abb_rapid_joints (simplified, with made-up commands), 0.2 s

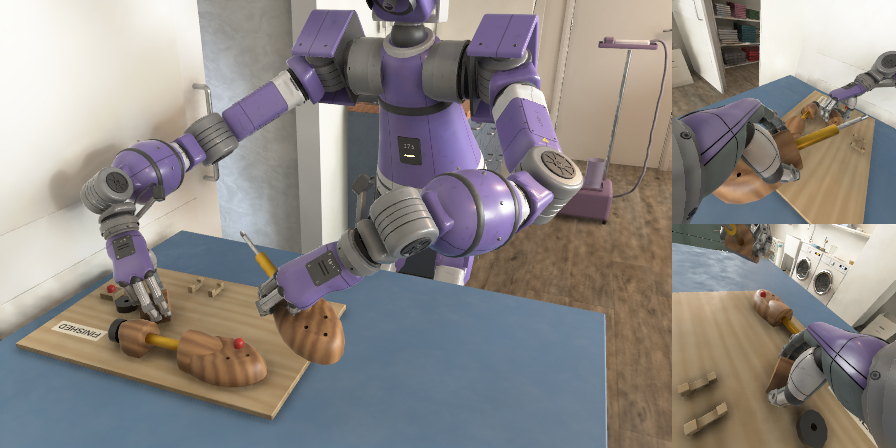R joints 75 40 -42 58 90 -70 -41, 586 -254 36, -19 19 -96, 71 70 0, 50, tips 15 13 124, 24 77 125, 7 78 125, -10 40 59. L joints 87 28 -57 67 97 -62 8, 595 29 138, -38 -54 -75, -86 50 8, 55, tips 14 -11 124, 24 -80 125, 7 -82 125, -10 -43 55. Torso joints 442. Base. Camera 1166 415 559, -80 -43 -41, -47 88 -1
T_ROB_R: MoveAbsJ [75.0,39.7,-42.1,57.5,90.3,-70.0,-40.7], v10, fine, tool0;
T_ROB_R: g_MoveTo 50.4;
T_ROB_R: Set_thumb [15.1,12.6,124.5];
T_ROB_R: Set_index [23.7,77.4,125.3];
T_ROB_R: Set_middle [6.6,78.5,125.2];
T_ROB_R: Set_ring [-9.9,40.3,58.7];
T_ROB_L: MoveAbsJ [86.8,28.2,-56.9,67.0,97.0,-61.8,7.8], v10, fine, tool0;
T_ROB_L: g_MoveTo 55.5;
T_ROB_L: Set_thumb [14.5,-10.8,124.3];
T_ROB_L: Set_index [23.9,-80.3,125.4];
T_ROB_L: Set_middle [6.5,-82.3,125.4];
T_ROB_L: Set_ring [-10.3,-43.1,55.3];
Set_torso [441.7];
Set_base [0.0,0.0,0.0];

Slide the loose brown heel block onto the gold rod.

T_ROB_R: MoveAbsJ [75.2,40.7,-41.8,60.0,90.0,-70.5,-38.4], v60, fine, tool0;
T_ROB_R: g_MoveTo 35.4;
T_ROB_R: Set_thumb [16.3,36.4,120.4];
T_ROB_R: Set_index [22.6,65.1,123.4];
T_ROB_R: Set_middle [6.4,66.0,122.2];
T_ROB_R: Set_ring [-9.9,41.3,56.7];
T_ROB_L: MoveAbsJ [85.3,32.5,-57.9,74.4,92.5,-58.0,14.7], v150, fine, tool0;
T_ROB_L: g_MoveTo 40.7;
T_ROB_L: Set_thumb [21.8,-66.9,102.2];
T_ROB_L: Set_index [20.4,-48.2,117.3];
T_ROB_L: Set_middle [6.0,-54.2,116.0];
